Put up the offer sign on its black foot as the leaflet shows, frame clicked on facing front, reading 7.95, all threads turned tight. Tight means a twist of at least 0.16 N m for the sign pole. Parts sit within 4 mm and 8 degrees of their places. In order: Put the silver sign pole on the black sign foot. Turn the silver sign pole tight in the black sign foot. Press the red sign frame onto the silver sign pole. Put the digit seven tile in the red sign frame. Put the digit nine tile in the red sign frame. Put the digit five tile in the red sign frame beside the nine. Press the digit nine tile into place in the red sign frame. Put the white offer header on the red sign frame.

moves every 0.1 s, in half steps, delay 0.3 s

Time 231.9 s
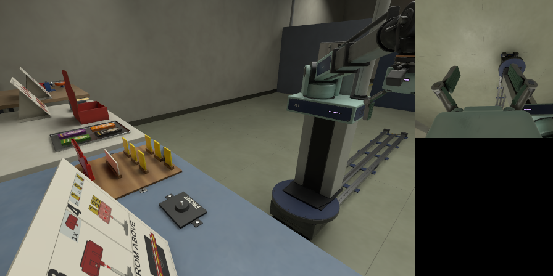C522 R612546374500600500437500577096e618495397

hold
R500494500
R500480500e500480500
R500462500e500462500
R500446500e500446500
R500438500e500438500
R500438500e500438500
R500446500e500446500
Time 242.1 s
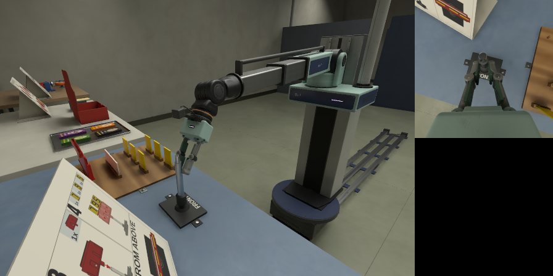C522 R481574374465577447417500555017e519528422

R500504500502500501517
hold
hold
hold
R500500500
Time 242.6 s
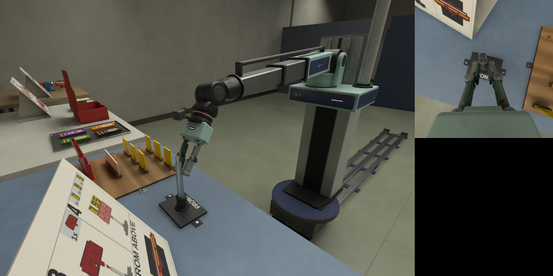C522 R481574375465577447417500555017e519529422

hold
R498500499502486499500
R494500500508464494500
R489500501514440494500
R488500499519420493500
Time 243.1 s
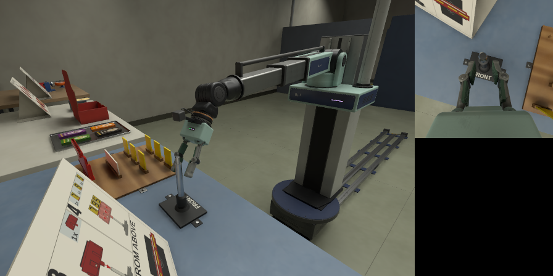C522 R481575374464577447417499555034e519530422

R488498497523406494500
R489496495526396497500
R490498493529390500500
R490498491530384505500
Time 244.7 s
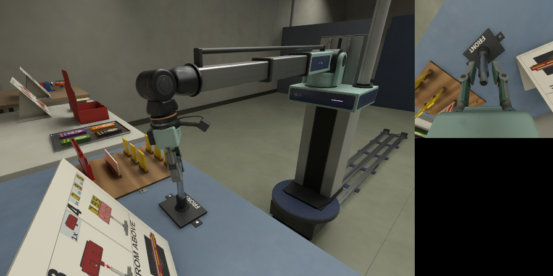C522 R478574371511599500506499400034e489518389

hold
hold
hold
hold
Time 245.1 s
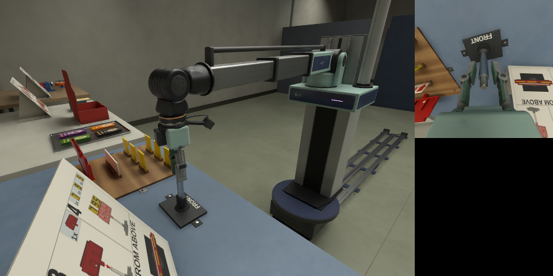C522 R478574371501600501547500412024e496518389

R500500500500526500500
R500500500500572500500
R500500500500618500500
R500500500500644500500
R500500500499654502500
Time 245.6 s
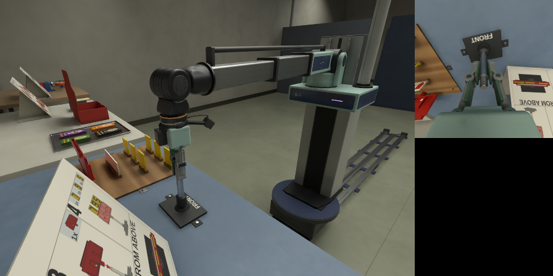C522 R478574371500600500547500411017e496518389

R500500500499658502500
R500500500500658500500
R500500500500658500500
R500500500500658500500
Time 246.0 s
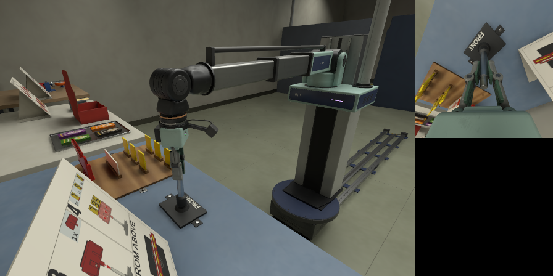C522 R478574371500600500477500403017e496518389

R500500500500660500500
R500500500500660500500
R500500500500660500500
R500500500500658500500
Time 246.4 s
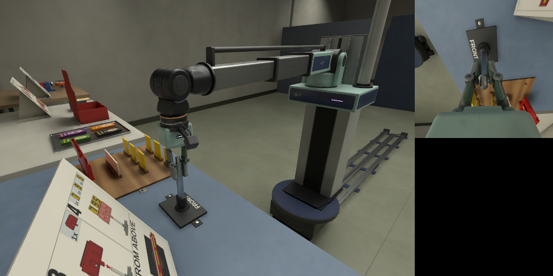C522 R478574371500600500415500447017e496518389

R500500500500658500500
R500500500500658500500
R500500500500658500500
R500500500500658500500
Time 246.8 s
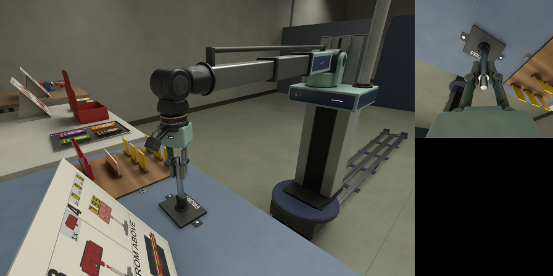C522 R478575371500600500410500543017e496518389

R500500500500658500500
R500500500500658500500
R500500500500660500500
R500500500500660500500
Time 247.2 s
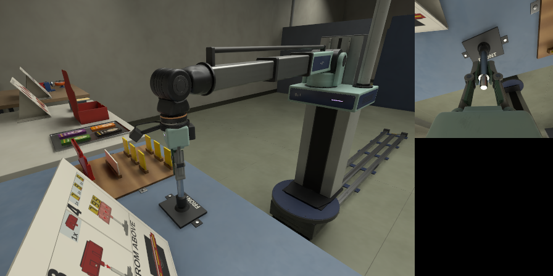C522 R478575371500600500477500597017e496518389

R500500500500660500500
R500500500500658500500
R500500500500658500500
R500500500500658500500
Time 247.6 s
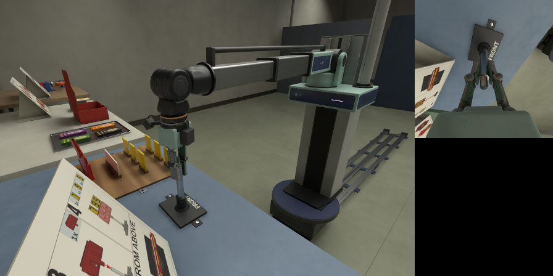C522 R478575371500600500552500585017e496518389

R500500500500658500500
R500500500500632500500
R500500500500584500500
R500500500500540500500
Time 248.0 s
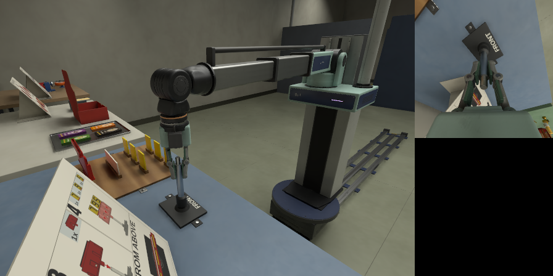C522 R478575371500600500600500502017e496518389

hold
hold
hold
R500500500500500500517
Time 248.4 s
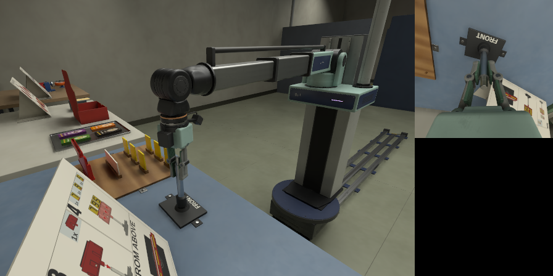C522 R478575371500600500585500447017e496518389

hold
hold
hold
R500500500500492500500
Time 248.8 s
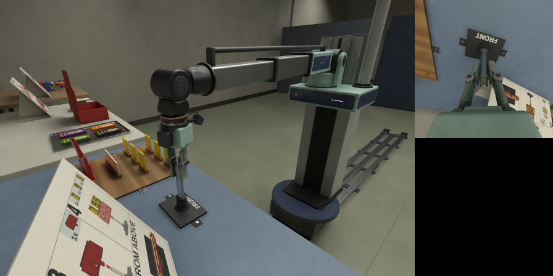C522 R478575371500600500584500446018e496518389

R500500500500450500500
R500500500500402500500
R500500500500364500500
R500500500500348500500
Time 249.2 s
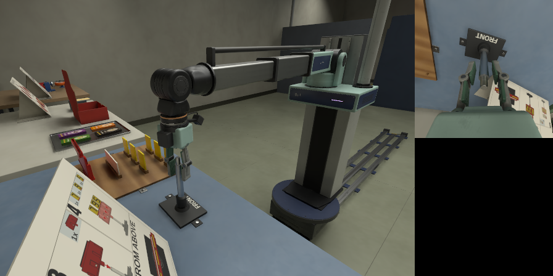C522 R478575371500600500584500446034e496518389

R500500500500344500500
R500500500500342500500
R500500500500340500500
R500500500500340500500
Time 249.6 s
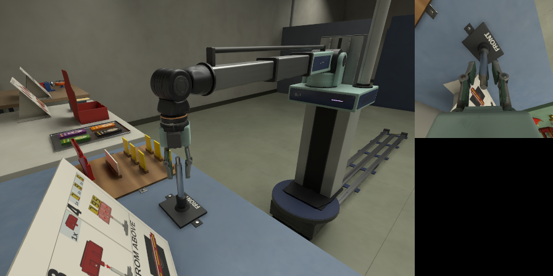C522 R478575371500600500598500518034e496518389

R498500499500340500500
R498500499500340500500
R500500500500340500500
R500500500500342500500
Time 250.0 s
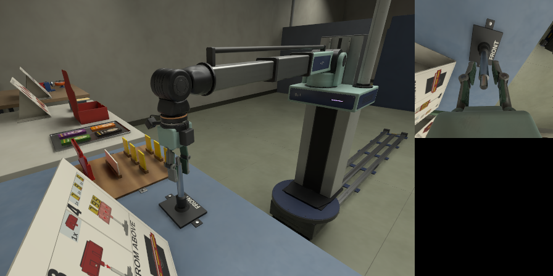C522 R479575371500600500548500588034e496518389

R500500500502342501500
R500500500502342501500
R500500500500340500500
R500500500500340500500
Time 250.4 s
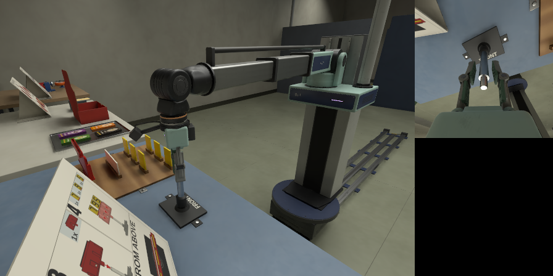C522 R478575371500600500461500592034e496518389

R500500500500340500500
R500500500500340500500
R500500500500340500500
R500500500500340500500
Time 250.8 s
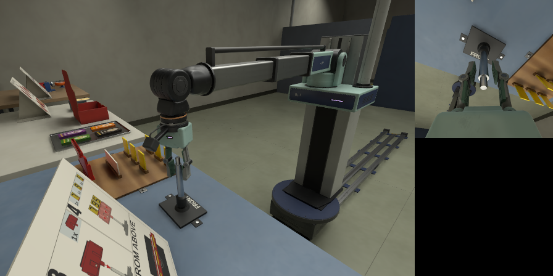C522 R478575371500600500404500527034e496518389

R500500500500342500500
R500500500500350500466
R500500500500390500500
hold
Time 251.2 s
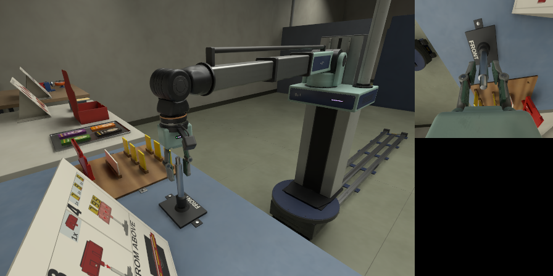C522 R478575371500600500419500441034e496518389

R500500500500476500500
R501500498500502500500
R500500500500548500500
R500500500500598500500
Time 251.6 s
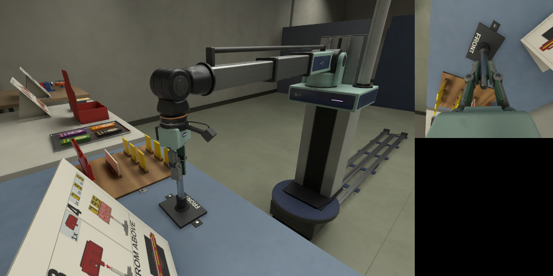C522 R478575371500600500465500406017e496518389

R500500500500636500500
R500500500500652500500
R500500500500658500500
R501500498500660500500
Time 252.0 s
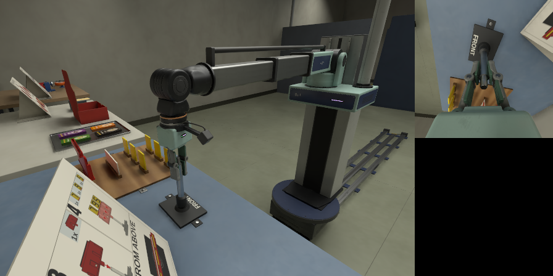C522 R478575371500600500438500421017e496518389

R501500498500660500500
R501500498500660500500
R498500499500658500500
R498500499500658500500
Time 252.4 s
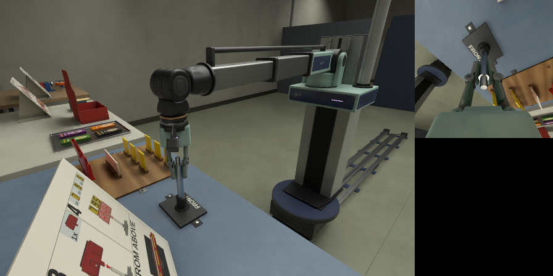C522 R478575371500600500400500498017e496518389

R498500499500660500500
R498500499500660500500
R498500499500660500500
R498500499500660500500
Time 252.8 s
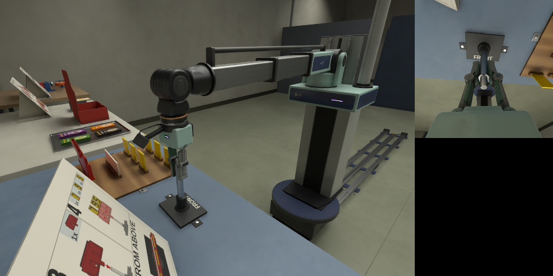C522 R479575371500600500427500569017e496518389

R498500499500660500500
R498500499500660500500
R498500499500660500500
R500500500500660500500
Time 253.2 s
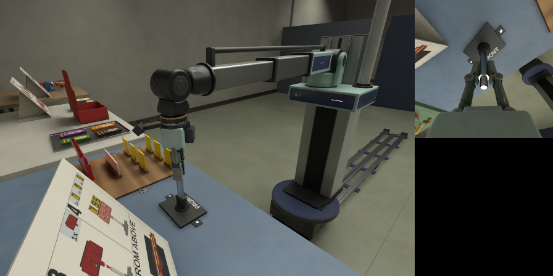C522 R479575371500600500509500600017e496518389

R500500500500660500500
R500500500500660500500
R500500500500660500500
R500500500500650500500
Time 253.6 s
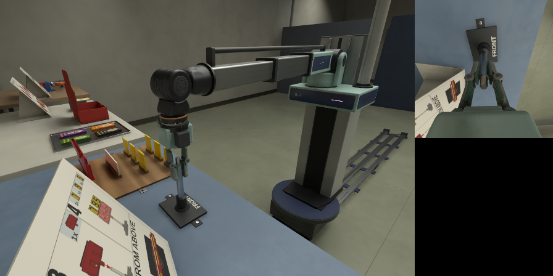C522 R478575371500600500589500545017e496518389

R500500500500610500500
hold
hold
hold
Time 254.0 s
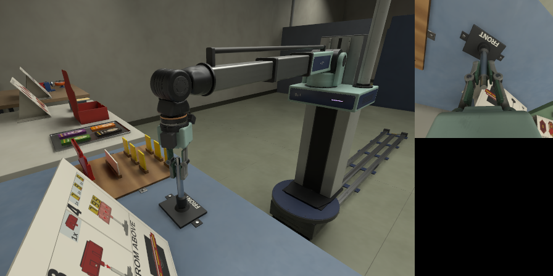C522 R478575371500600500595500470017e496518389

hold
hold
R500500500500500500517
hold
hold
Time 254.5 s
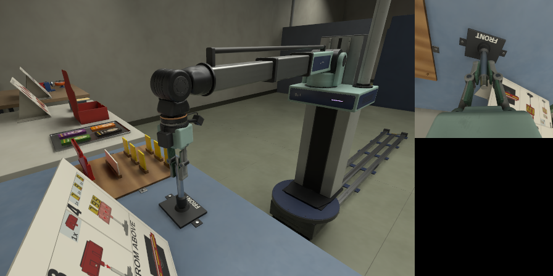C522 R478575371500600500584500446017e496518389

hold
R500500500500474500500
R500500500500426500500
R500500500500382500500
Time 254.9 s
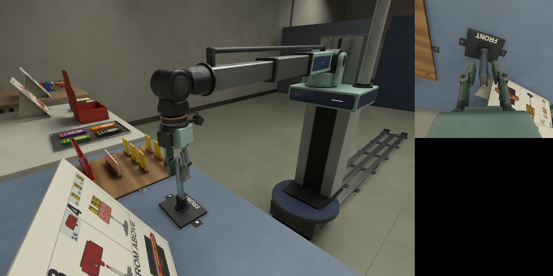C522 R478575371500600500584500446034e496518389

R500500500500354500500
R500500500500344500500
R500500500500342500500
R500500500500342500500
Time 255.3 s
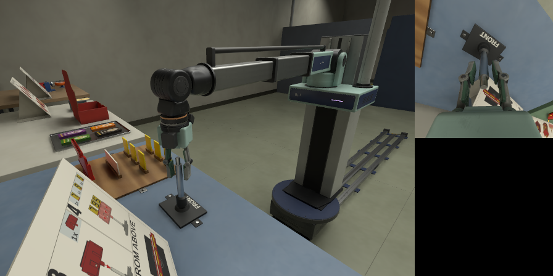C522 R478575371500600500599500485034e496518389

R500500500500340500500
R500500500500340500500
R500500500500340500500
R500500500500340500500
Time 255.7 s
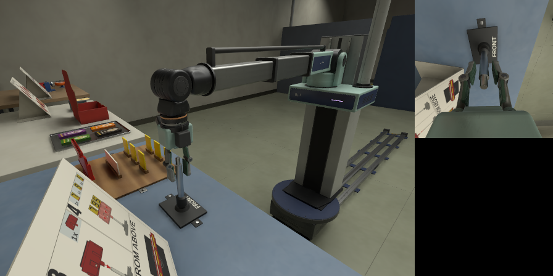C522 R478575371500600500574500567034e496518389

R500500500500340500500
R500500500500340500500
R500500500500342500500
R500500500500342500500
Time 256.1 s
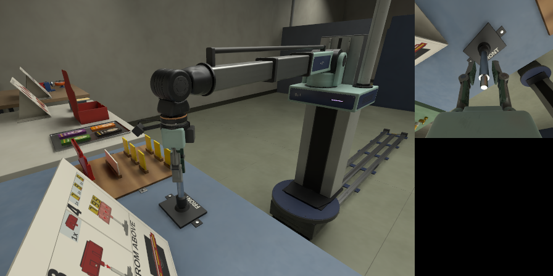C522 R478575371500600500494500600034e496518389

R500500500500342500500
R500500500500340500500
R500500500500340500500
R500500500500340500500
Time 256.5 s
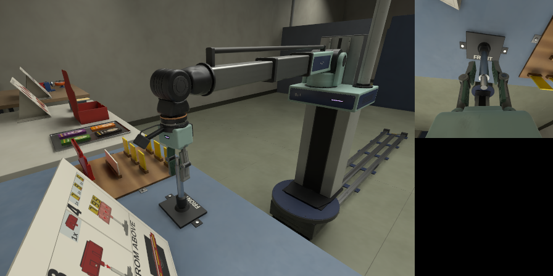C522 R479575371500600500425500566034e496518389

R500500500500340500500
R500500500499340502500
R500500500499340502500
R500500500500368500466
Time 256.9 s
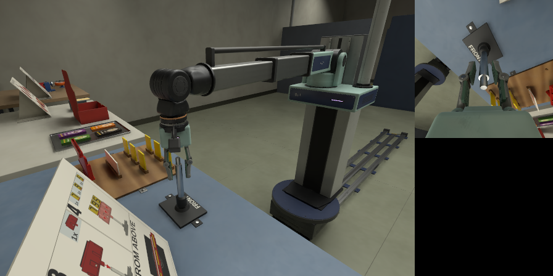C522 R478575371501600500404501472034e496518389

R500500500500416500500
hold
hold
hold
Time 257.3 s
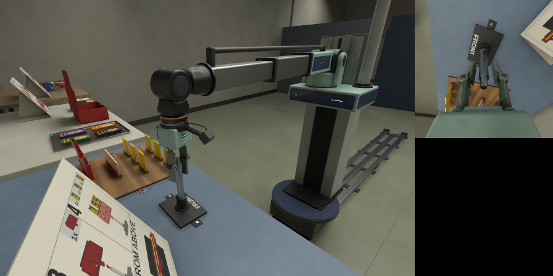C522 R478575371500600500456500410033e496518389

hold
R498500499500526500500
R498500499500574500500
R500500500500620500500
